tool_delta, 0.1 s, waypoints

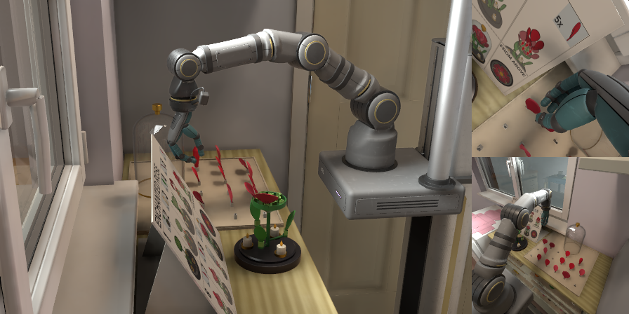R -87 517 1310, 56 82 15, -79 58 -21, 10, tips 13 28 104, 18 51 105, 3 51 105. Base. Camera 711, 0 37 93, 100 -1 0

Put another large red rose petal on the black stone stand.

R474573586500504506499t500501500i500499500m500499500 B501500499
